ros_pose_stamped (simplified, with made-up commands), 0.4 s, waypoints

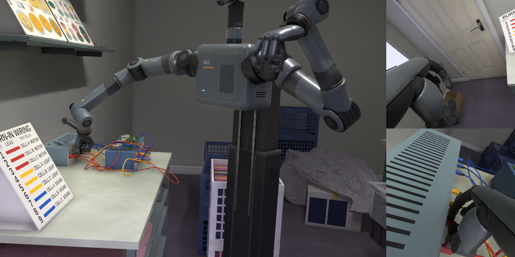R 374 -678 853, 24 -17 -96, -81 -58 -10, 0, tips 16 36 106, 25 56 109, 6 45 63, -14 43 57. L 392 439 1297, 20 -2 -98, -97 11 -20, 10, tips 18 -28 107, 26 -65 109, 6 -44 75, -13 -40 67. Base. Camera 1237 1108 1307, -66 -74 -16, -75 66 4
right_pose: {position: {x: 0.3741, y: -0.6776, z: 0.8531}, orientation: {x: 0.877, y: -0.457, z: 0.147, w: 0.020}}
right_gripper: {position: 0.0000}
right_thumb: {thumb_x: 0.0158, thumb_y: 0.0364, thumb_z: 0.1063}
right_index: {index_x: 0.0248, index_y: 0.0564, index_z: 0.1094}
right_middle: {middle_x: 0.0056, middle_y: 0.0451, middle_z: 0.0631}
right_ring: {ring_x: -0.0136, ring_y: 0.0429, ring_z: 0.0566}
left_pose: {position: {x: 0.3918, y: 0.4389, z: 1.2966}, orientation: {x: -0.664, y: 0.741, z: -0.075, w: 0.067}}
left_gripper: {position: 0.0101}
left_thumb: {thumb_x: 0.0176, thumb_y: -0.0277, thumb_z: 0.1073}
left_index: {index_x: 0.0256, index_y: -0.0648, index_z: 0.1087}
left_middle: {middle_x: 0.0056, middle_y: -0.0439, middle_z: 0.0746}
left_ring: {ring_x: -0.0131, ring_y: -0.0397, ring_z: 0.0669}
base: {forward: 0.0000, left: 0.0000, turn_left: 0.000}

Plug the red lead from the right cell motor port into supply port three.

right_pose: {position: {x: 0.3758, y: -0.6755, z: 0.8530}, orientation: {x: 0.879, y: -0.454, z: 0.147, w: 0.018}}
right_gripper: {position: 0.0018}
right_thumb: {thumb_x: 0.0144, thumb_y: 0.0333, thumb_z: 0.1063}
right_index: {index_x: 0.0250, index_y: 0.0598, index_z: 0.1090}
right_middle: {middle_x: 0.0056, middle_y: 0.0451, middle_z: 0.0630}
right_ring: {ring_x: -0.0135, ring_y: 0.0430, ring_z: 0.0567}
left_pose: {position: {x: 0.3925, y: 0.4392, z: 1.2965}, orientation: {x: -0.664, y: 0.741, z: -0.076, w: 0.067}}
left_gripper: {position: 0.0103}
left_thumb: {thumb_x: 0.0173, thumb_y: -0.0281, thumb_z: 0.1067}
left_index: {index_x: 0.0255, index_y: -0.0653, index_z: 0.1083}
left_middle: {middle_x: 0.0056, middle_y: -0.0439, middle_z: 0.0745}
left_ring: {ring_x: -0.0134, ring_y: -0.0405, ring_z: 0.0664}
